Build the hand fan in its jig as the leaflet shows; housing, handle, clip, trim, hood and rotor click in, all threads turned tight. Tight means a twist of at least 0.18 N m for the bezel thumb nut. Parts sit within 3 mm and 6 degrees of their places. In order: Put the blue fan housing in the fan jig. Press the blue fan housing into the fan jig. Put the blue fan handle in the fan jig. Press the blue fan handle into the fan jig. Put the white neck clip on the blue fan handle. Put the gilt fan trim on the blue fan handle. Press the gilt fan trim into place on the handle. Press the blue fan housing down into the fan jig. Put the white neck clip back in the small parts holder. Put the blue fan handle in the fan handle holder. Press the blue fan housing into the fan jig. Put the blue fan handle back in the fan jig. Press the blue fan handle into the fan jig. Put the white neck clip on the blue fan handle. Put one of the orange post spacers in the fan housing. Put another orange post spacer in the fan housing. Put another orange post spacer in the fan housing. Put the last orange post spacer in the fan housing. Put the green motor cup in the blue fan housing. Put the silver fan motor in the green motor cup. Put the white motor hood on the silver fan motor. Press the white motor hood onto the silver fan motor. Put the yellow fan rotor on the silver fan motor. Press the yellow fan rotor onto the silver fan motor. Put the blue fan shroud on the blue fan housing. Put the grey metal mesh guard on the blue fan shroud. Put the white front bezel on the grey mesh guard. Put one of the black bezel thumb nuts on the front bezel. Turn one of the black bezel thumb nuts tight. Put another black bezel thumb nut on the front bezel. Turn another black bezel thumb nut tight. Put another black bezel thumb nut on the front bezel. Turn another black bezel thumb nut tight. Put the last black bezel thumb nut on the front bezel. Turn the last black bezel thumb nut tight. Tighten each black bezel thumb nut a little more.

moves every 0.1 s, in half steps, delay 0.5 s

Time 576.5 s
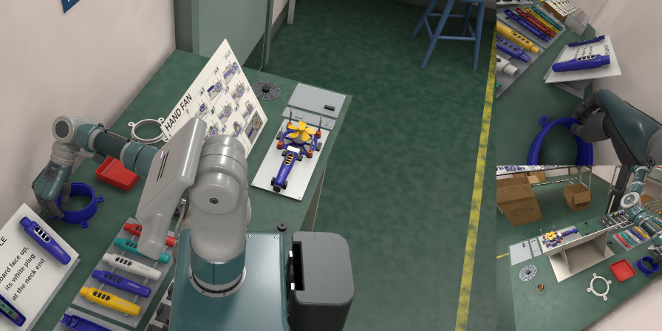C546 R393793490500600500447500415003t515536625i524554626m506555626r490540566l478539560e471737470

R505444489500498500500t502533483i496483492r500500497l501500498
R508420475500496500500t502534481i494486493r500500497l500500498
R509406463500494500500
R510400454500494500500t503538478i495483491m497482489r500501497l500500498
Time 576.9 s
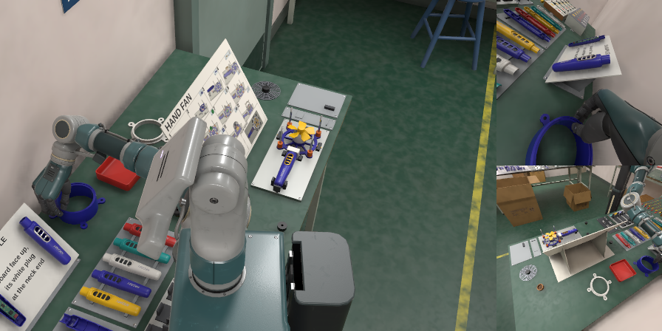C546 R393793490500600500447500415000t516539624i519554625m507553625r490540564l479539558e471737470

R512398451500492500500t504542474i492482491m496479487l500501498
R512396451500492500500t506545469i493479488m497477485
R512396451500492500500t506545470i496476487r499501498l500501499
R512396451498492499500i494477487l500501499
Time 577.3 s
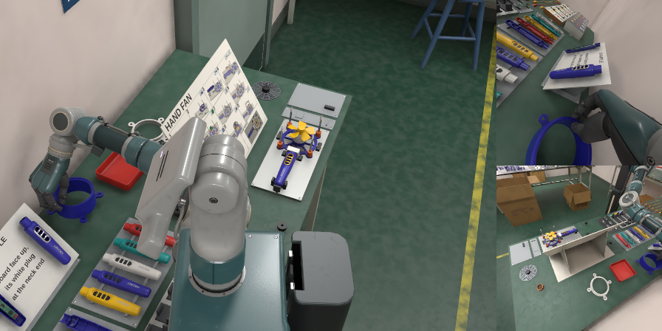C546 R393783488500600500448500415000t517539624i525553625m508553625r490540560l479539555e474735472

R510396450498492499500r500501499e494460519
R510396450500492500500e497444527
R512398451500492500500m498478486r500502499l500501499e500432530
R512400451498492499500e489442521
